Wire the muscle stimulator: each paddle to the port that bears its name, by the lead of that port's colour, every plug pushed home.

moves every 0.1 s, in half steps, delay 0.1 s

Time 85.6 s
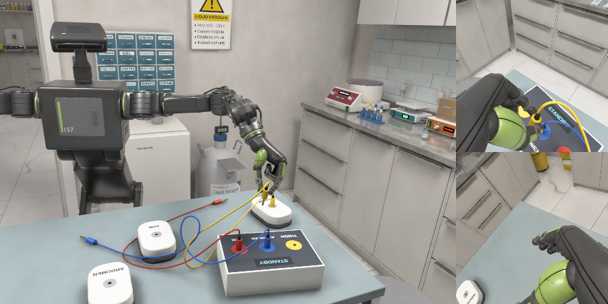C520 R338560463572558462437532429096t515488623i521606624m504606625r487607622l472604602e256560518 L530596449481581444403494523003t515464624i515439625m507455563r490457557l478458551e499564557

L569548488475490488500i502514496
L552552491477492489500
L531550495485494490500
L514546497492496494500
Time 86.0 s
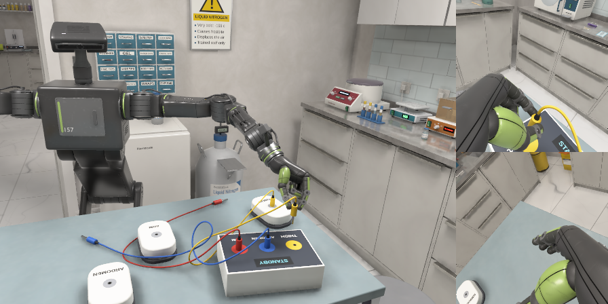C520 R338559463572558462437532429096t515488623i521606624m504606625r487607622l472604602e256560518 L547607445492570429402506517002t514465624i515439625m507455563r490457556l478458551e500570556

L503534497494498497500
R497498503 L499522499t502490497i502509497
L499508501t502494498i501506498
L499500504m500500501r500501500
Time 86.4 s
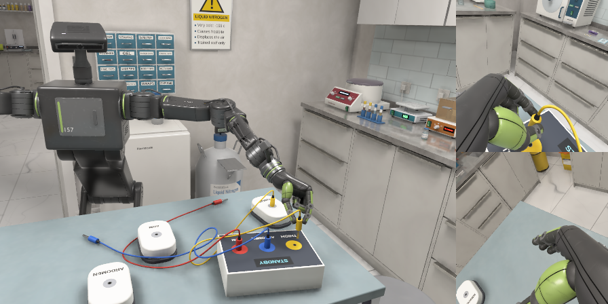C520 R338559463572558462437532429096t515488623i521606624m504606625r487607622l472604602e256560518 L549615444495567426402509515003t515465624i515439625m507455563r490457556l478458551e499573554

Lm500500502r500501501l500501501
Lt501493498
L496498501
L494504500494500503500
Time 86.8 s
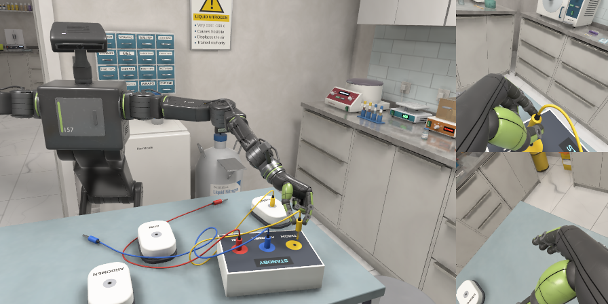C520 R338559463572558462437532429096t515488623i521606624m504606625r487607622l472604602e256560518 L549615445495567426401509515003t515465624i516439625m507455564r490458557l478459552e499573554

L492508500487500507500
L493510501490500507500
L494510503493500504500
L496508501
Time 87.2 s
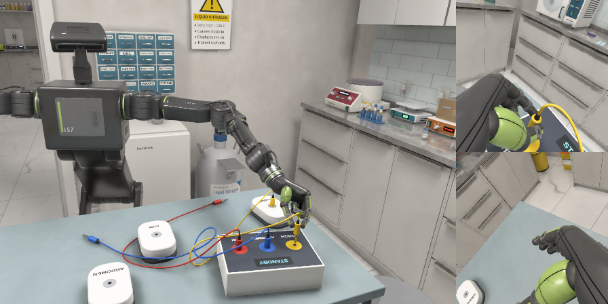C520 R338559463572558462437532429096t515488623i521606624m504606625r487607622l472604602e256560518 L548618444493562422401506514003t515465624i516439625m507455565r490458557l478459552e499574555

L496508501
L496506501
L497508503
hold
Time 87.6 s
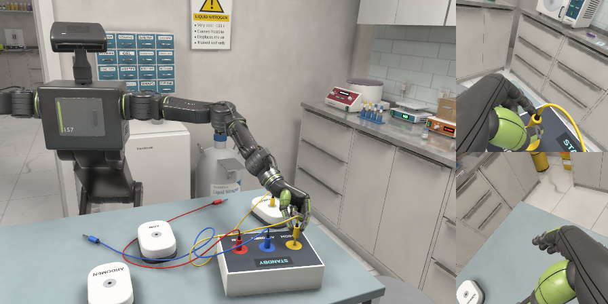C520 R338559463572558462437532429096t515488623i521606624m504606625r487607622l472604602e256560518 L548621444492561421401506514003t515465624i516439625m507455565r490458557l478459552e499576555

hold
hold
L499498501t502488497i502511497m500501501r500500501l501500501
L497500500t503481494i503518494
L497504500t503480493i503520493m500500499r500500499l501500500
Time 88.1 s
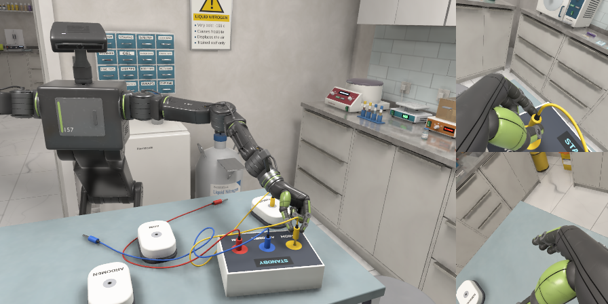C520 R338559463572558462437532429096t515488623i521606624m504606625r487607622l472604602e256560518 L548621444492561421401506514003t515465624i516439625m507456565r490458558l478459552e499576554

L499508501t503480492i503520492l500499499
L500518503i503520492r500499498e496498493
L500528503t503476490i505524490m500499499l500499499e494502491
L501532501t503472487i505528487e494512491
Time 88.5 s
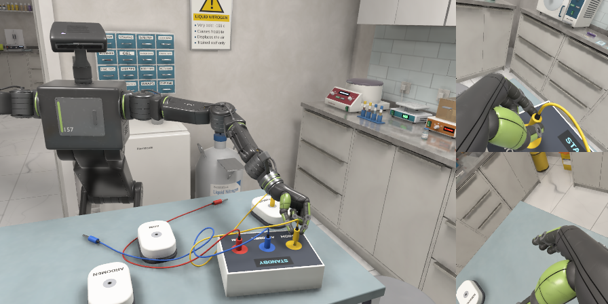C520 R338559463572558462437532429096t515488623i521606624m504606625r487607622l472604602e256560518 L548624444492561421401506514002t516464624i515439625m507455564r490457557l478458552e499576553

L500536503t503468484i507531484
L499534501t500464481i507534481
L497532500t501461479i508538478
L499528501t501460477i509539476
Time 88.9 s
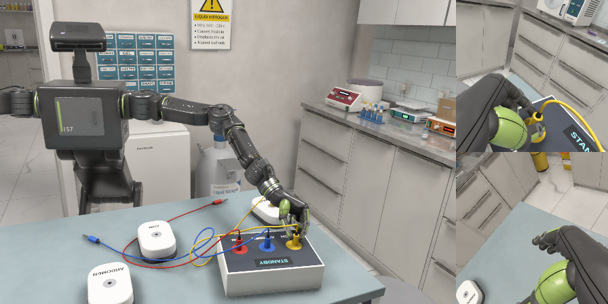C520 R338559463572558462437532429096t515488623i521606624m504606625r487607622l472604602e256560518 L548628444492560421401506514001t519463624i516440625m507455563r490457556l478458551e498579552

L503530500t502460477
hold
L500526500
L500516500
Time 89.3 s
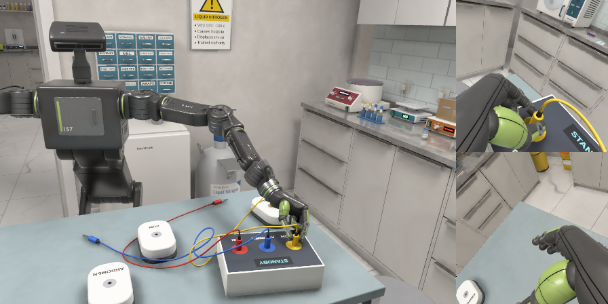C520 R337559464572558462437532429096t515488623i521606624m504606625r487607622l472604602e256560518 L548628444493559420401506514001t520463624i516440625m507455563r490457556l478458551e498579552

L500504500
L500500500
L500496500
L499496501
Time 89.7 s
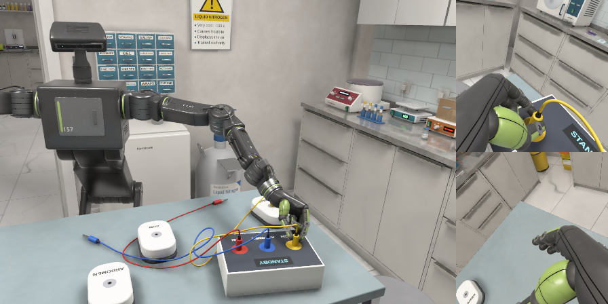C520 R338559463572558462437532429096t515488623i521606624m504606625r487607622l472604602e256560518 L548627444492561421401506514001t519463624i516439625m507455563r490457556l478458551e499578552

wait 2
Lt502468484i506531484
Lt501489496i502512496
Lt500501500i500499500
L496496501t500503500i500497500
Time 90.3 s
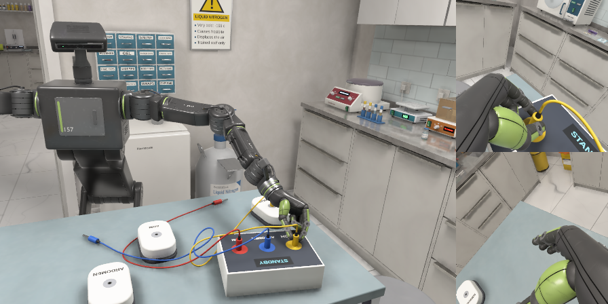C520 R338559463572558462437532429096t515488623i521606624m504606625r487607622l472604602e256560518 L548627444492561421401506514002t519464624i516439625m507455563r490457556l478458551e499578553

Lt500504500i500495500
Lt498511500i500491500m500502503r500502504l501502502
Lt497510500m499500506r500501504l500501503
Lt497506500i499498500m499500506r500502506l501502505
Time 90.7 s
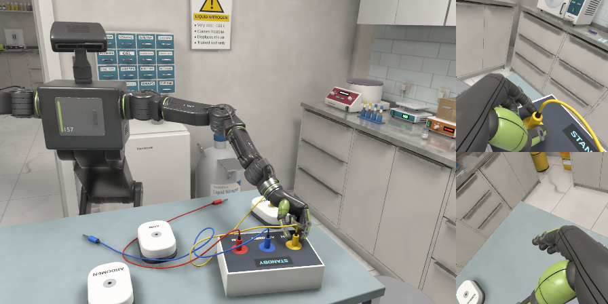C520 R338559463572558462437532429096t515488623i521606624m504606625r487607622l472604602e256560518 L548627444492561421401506514013t518471624i516432625m507456565r490458558l479459552e499578553

L499496501m499500506r500500504l500501503
Lm500500502
L500496503m500500502r500500502l500500502
L498488513i500501500m500500502r500500502
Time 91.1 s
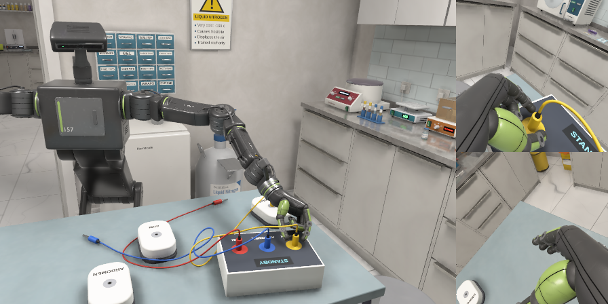C520 R338559463572558462437532429096t515488623i521606624m504606625r487607622l472604602e256560518 L548627444492561421401506514017t515475624i515431625m506456570r490458563l478460556e499578553

L497474523m500500502
L487458532500502500500m500500502r500501501l500500502
L473446538500506500500m500500502r500501501
L452442536501516501500
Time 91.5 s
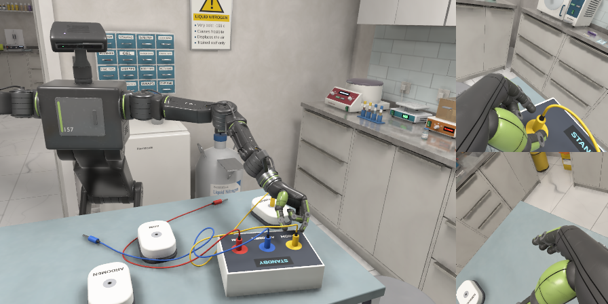C520 R338559463572558462437532429096t515488623i521606624m504606625r487607622l472604602e256560518 L545620450491561421401506516016t515475624i515431625m506456573r490459565l478460559e501575562

L435444528503526500500
L421454519503532500500m500500501r500500501
L414466512503536500500
L408476506501538499500
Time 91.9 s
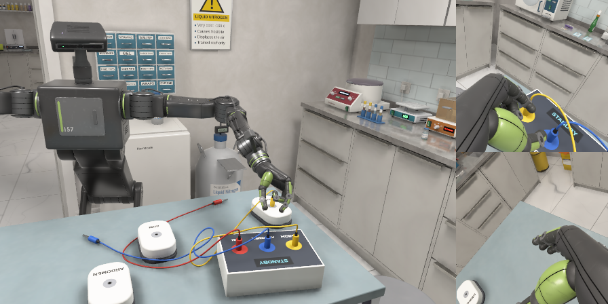C520 R338559463572558462437532429096t515488623i521606624m504606625r487607622l472604602e256560518 L531611455477563426406505533016t515475624i515431625m506456574r490460566l478460559e503574572

L407482502501538499500
L404486502503538497500
L404490502503538497500
L404496502501536496500
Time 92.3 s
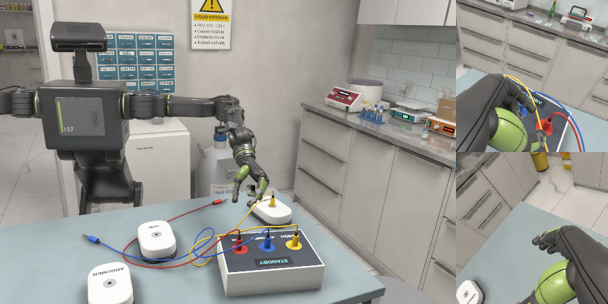C520 R338559463572558462437532429096t515488623i521606624m504606625r487607622l472604602e256560518 L508608456456565437421506561016t515475624i515431625m506456574r490460566l478460559e503574577

L402500501501536496500
L402502501501538496500
L405502501501538496500
L405506501501536496500
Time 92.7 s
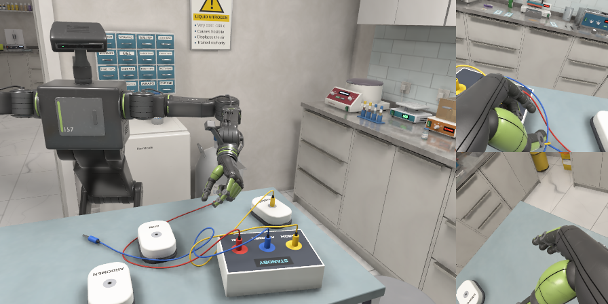C520 R338559463572558462437532429096t515488623i521606624m504606625r487607622l472604602e256560518 L487609456443567452441507580016t515475624i515431625m506456574r490460566l478460559e503574575

L404508502501536496500e499494476
Re500496503 L404510502501536496500e497490472
L405512504501536493500
L405512504501538493500
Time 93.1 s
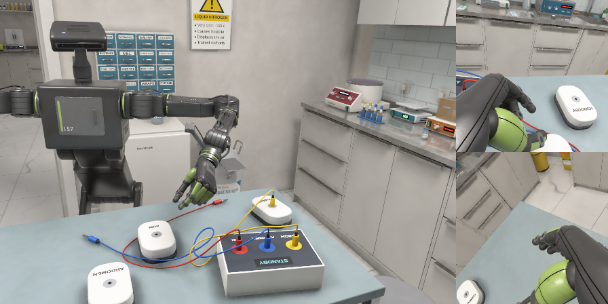C520 R338560463572558462437532429096t515488623i521606624m504606625r487607622l472604602e255560518 L467611457435570469464508593016t515475624i515431625m506456574r490460566l478460559e502573569

L405516504503538494500
L407518505501536493500
L408520506501536493500
L408522506501536493500
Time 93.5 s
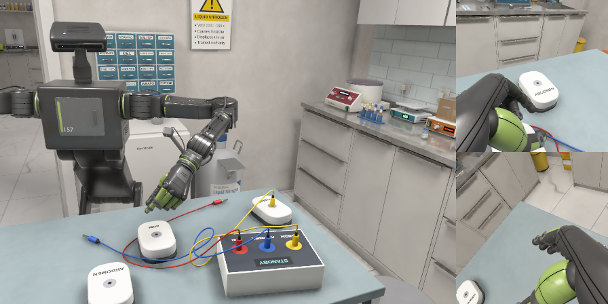C520 R338559463572558462437532429096t515488623i521606624m504606625r487607622l472604602e255559518 L446616459433573489492507599016t515475624i515431625m506456574r490460566l478460559e501573559

L407524508501536493500e482498445
L408526509503536492500
L409528511503536492500
L414536512503534492500
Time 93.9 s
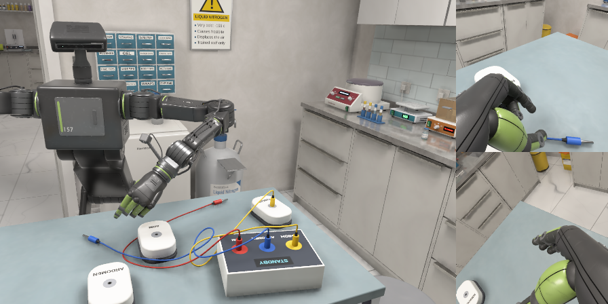C520 R338559463572558462437532429096t515488623i521606624m504606625r487607622l472604602e255559518 L429621461436577506516505599016t515475624i515431625m506456574r490460566l478460559e498573550

L418540514503534492500
L432544514501532493500
L446548514503528494500
L466546511501520496500e478516466
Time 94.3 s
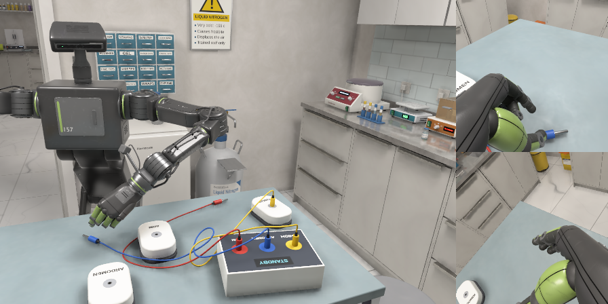C520 R338560463572558462437532429096t515488623i521606624m504606625r487607622l472604602e255559518 L412633464445580525542501591016t515475624i515431625m506456574r490460566l478460559e490578535

L480542508501512496500
L491532506500506497500
L497522506
L500510503
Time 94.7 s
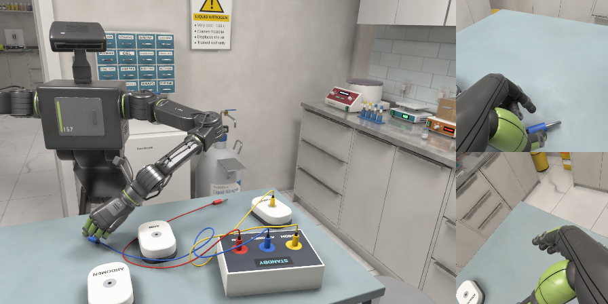C520 R338559463572558462437532429096t515488623i521606624m504606625r487607622l472604602e255559518 L409640465449581528548500588016t515475624i515431625m506456574r490460566l478460559e488580532

hold
hold
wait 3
L503498503
hold
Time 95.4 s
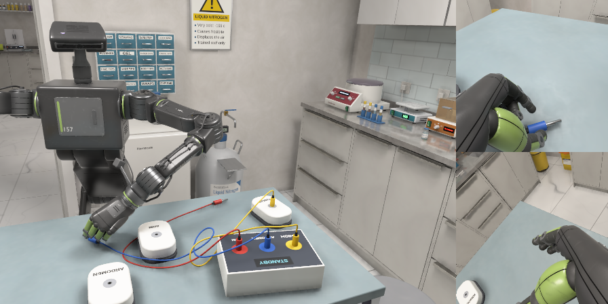C520 R338559463572558462437532429096t515488623i521606624m504606625r487607622l472604602e255559518 L409641465449581528548500588016t515475624i515431625m506456574r490460566l478460559e488581532

L501498501
hold
hold
L497508503
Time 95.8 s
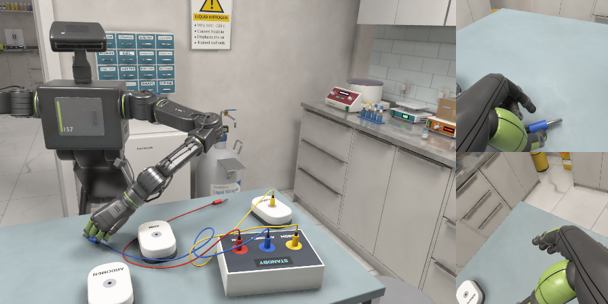C520 R338559463572558462437532429096t515488623i521606624m504606625r487607622l472604602e255559518 L410641465448581528548500588016t515475624i515431625m506456574r490460566l478460559e488581532

L496518504
L497522503
L499522501
L499518501
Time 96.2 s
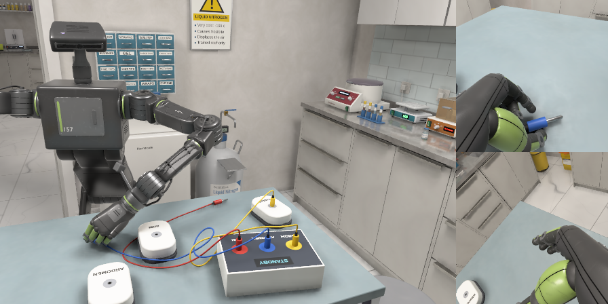C520 R338559463572558462437532429096t515488623i521606624m504606625r487607622l472604602e255559518 L409645465449581528548500588016t515475624i515431625m506456574r490460566l478460559e487583532

L499510501
L500504503
hold
Lt500497500i501503500
Lt500493498i501508498m500500498r500500498l501500498
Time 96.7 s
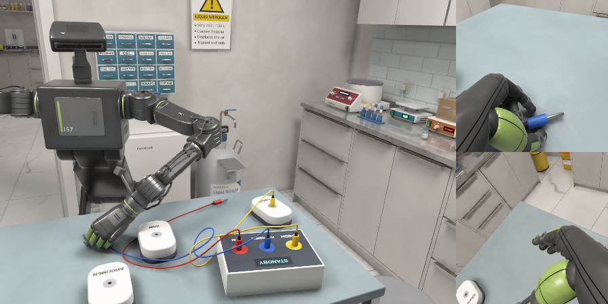C520 R338559463572558462437532429096t515488623i521606624m504606625r487607622l472604602e255559518 L409647465448581528548500588016t516475624i515431625m506456574r490460566l478460559e487585532

Lt500487497i501513497m500500497r500500497
L499500501t500487497i501513497l501500497
Li501508498m500500497r500500497
Lt500496499i501504499m500500497r500500497l500500498
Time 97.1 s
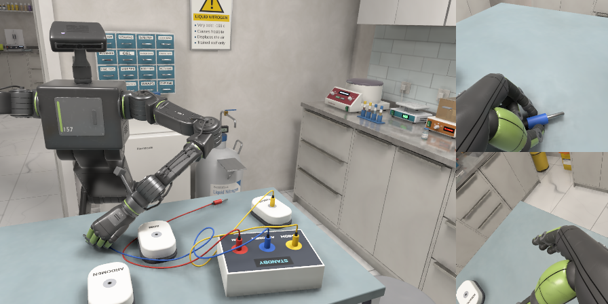C520 R338559463572558462437532429096t515488623i521606624m504606625r487607622l472604602e255559518 L409647466449581528548500588003t516467622i516440624m506456571r490460564l479460557e487585531

Lt500495499i501505499m500500497l500500498
Lt500499500i500501500m500500497r500500497l500500498
Li499500500m500500497l500499498
Lt500498500i500502500m500500497r500500497l500499498
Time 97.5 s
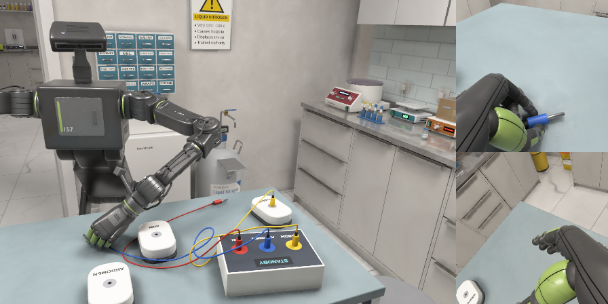C520 R338559463572558462437532429096t515488623i521606624m504606625r487607622l472604602e255559518 L409647465448581528548500588004t516467623i516440624m507456568r491460561l479460555e487585531

Lt500496499i501503499m500500497r499499498l500499498
Lt500495498i501505498r499499498l500499498
Lt500493498i501506498m500499498
L499496501t499499500i499500500r500499499
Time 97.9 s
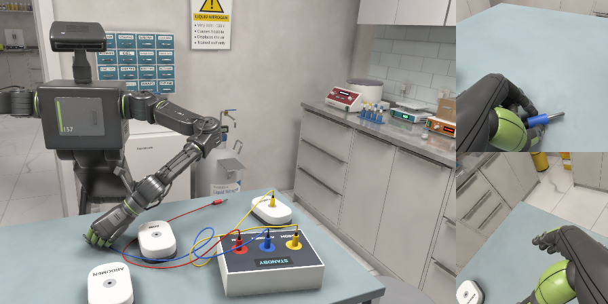C520 R338559463572558462437532429096t515488623i521606624m504606625r487607622l472604602e255559518 L409647465449581528548500588004t516467623i516440624m507456565r490459558l479459552e487585531

L499484501m500499500r500498499
L500470500t500498500i500502500r500499500l500500501
L501454499492504497500i500503499m500500501
L504444496482508493500i501504499r500500501
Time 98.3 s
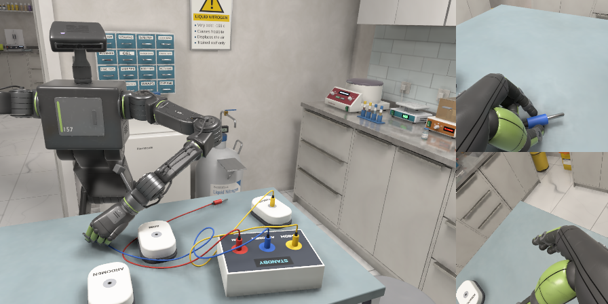C520 R338559463572558462437532429096t515488623i521606624m504606625r487607622l472604602e255559518 L409645465449581528548500588005t515467623i516439624m507455564r490458557l478458552e487583532

L509442489473508487500t500497499e510466510
L510442485468508484500m500500501e508464509
L513444479468510484500e506468506
L517448472466508483500e501474501
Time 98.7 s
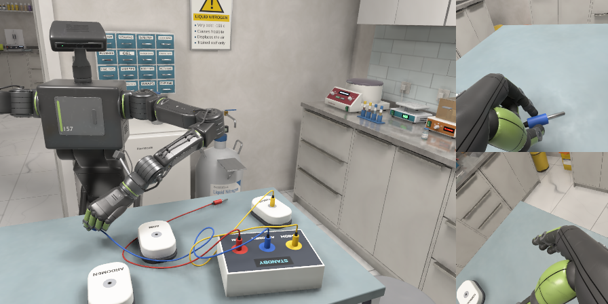C520 R338559463572558462437532429096t515488623i521606624m504606625r487607622l472604602e255559518 L411632462458590513554513583004t515467623i516440624m507455565r490458558l478458552e490575534

L519452468468506481500e500476500
L519456468469506480500e497474497
L520456463468504479500t501497500e496474496
L520458461468502479500
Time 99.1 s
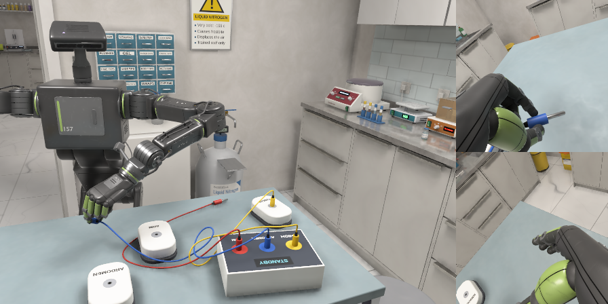C520 R338560463572558462437532429096t515488623i521606624m504606625r487607622l472604602e255559518 L416622453472596492561524575004t515467623i516440624m507455565r490458558l478458552e490569534

L522460459469502477500
L523462458470500476500t500496499
L522464456472498474500
L522466453472498474500
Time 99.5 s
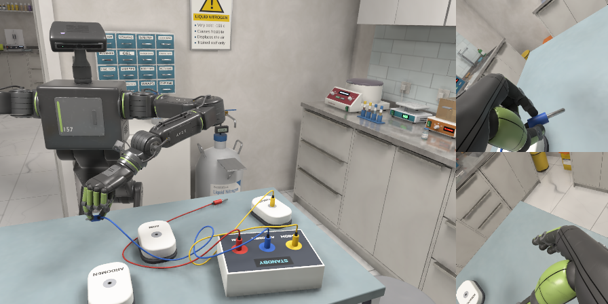C520 R338559463572558462437532429096t515488623i521606624m504606625r487607622l472604602e255559518 L422614443489595470566530569004t516467624i516440624m507455565r490458558l478458552e488565533

L522470453473498473500
L524472451475498472500
L523476449478496469500
L524482448479496467500
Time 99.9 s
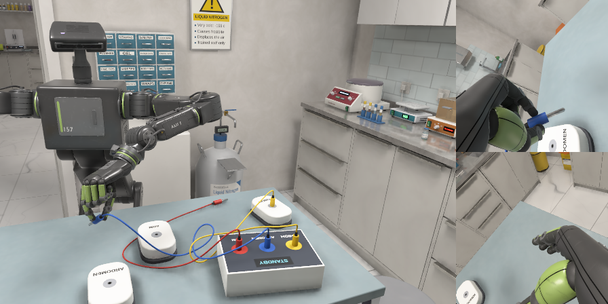C520 R338559463572558462437532429096t515488623i521606624m504606625r487607622l472604602e255559518 L427609433505589454571529564004t516467624i516440624m507455565r490458558l478458552e486563530

L522490448479496467500t500496499i500504499e473492470
L522500448480496466500
L520514452485496465500t500494499i500506499m500500499r500500499
L517530458488494465500t500493498i501507498l501500499
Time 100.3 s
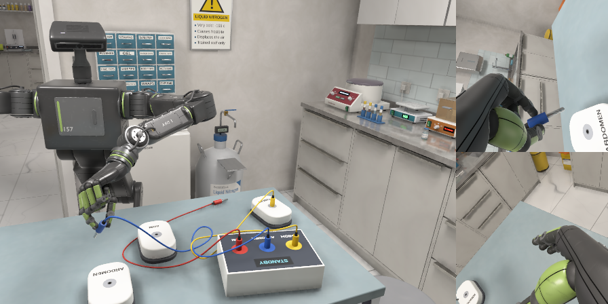C520 R338559463572558462437532429096t515488623i521606624m504606625r487607622l472604602e255559518 L433606420528577442575520563004t516467624i516440624m507455565r490458558l478458552e480561524

L512538469489496469500t500494498i501506498m500500498r500499498
L504542482492498472500t500493498i501507498l500500499
L501542490495498477500t500494498i501505498
L497540494494498483500t500497499i501503499
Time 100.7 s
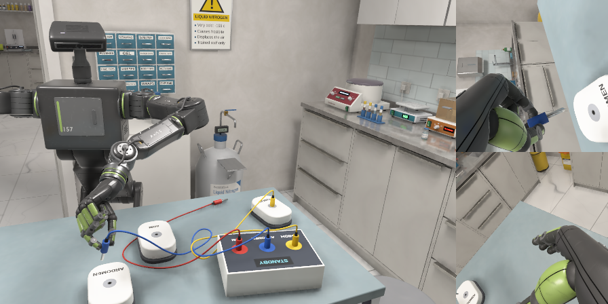C520 R338560463572558462437532429096t515488623i521606624m504606625r487607622l472604602e255559518 L436614412546564438577507564004t516466624i516440624m507455563r490457556l479458551e475566518

L499532499m500500501r500500501l501500501
L497524500m500500502
Lt500496499i500504499r500501501
L500502503
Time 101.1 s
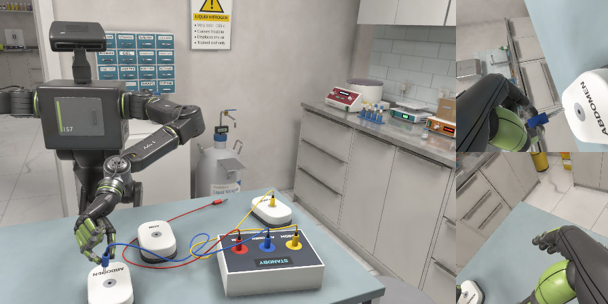C520 R338559463572558462437532429096t515488623i521606624m504606625r487607622l472604602e255559518 L436621411551558437577502564004t516467624i516440624m507455564r490457557l479458552e473571516

hold
hold
hold
hold
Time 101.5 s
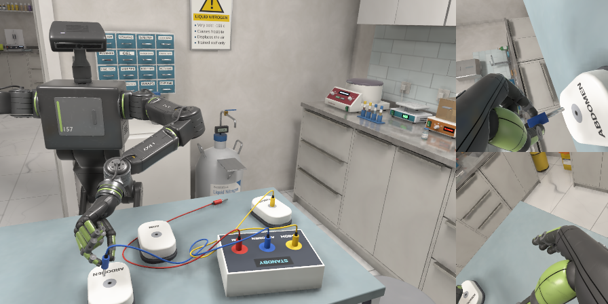C520 R338559463572558462437532429096t515488623i521606624m504606625r487607622l472604602e255559518 L435622411551558437577502564004t516467624i516440624m507456565r490458557l479458552e473572516

hold
hold
hold
hold
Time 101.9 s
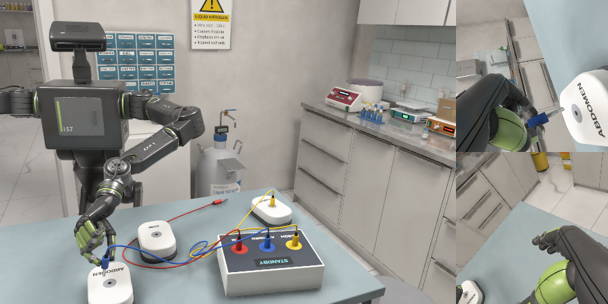C520 R338559463572558462437532429096t515488623i521606624m504606625r487607622l472604602e255559518 L435622411551558437577502564004t516467624i516440624m507456565r490458557l479458552e473572516

hold
L500502503499500496500
L500506503494500491500
L499508507492500486500
L500508508489500483500
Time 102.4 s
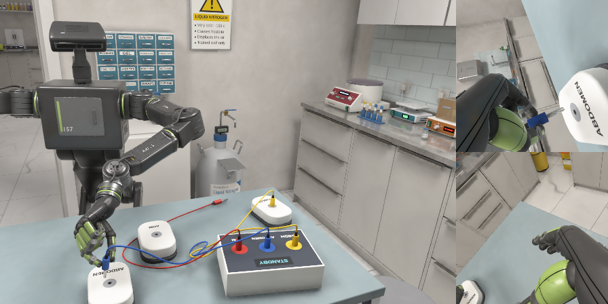C520 R338559463572558462437532429096t515488623i521606624m504606625r487607622l472604602e255559518 L436623411554554435577501564004t516467624i516440624m507456565r490458557l479458552e472573515

L500508508487500482500
L500510508489500480500
L500508506490500484500e494510497
Re503508494 L500510506493500490500
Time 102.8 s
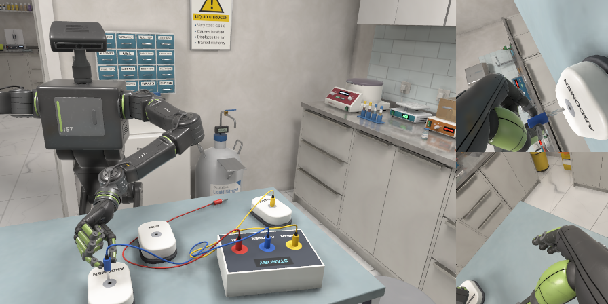C520 R338559463572558462437532429096t515488623i521606624m504606625r487607622l472604602e255559518 L436625412560541431576496564004t516467624i516440624m507456565r490458557l479458552e472577515

L500508503497500494500
L500512503
L501506501499500499500
L500508503
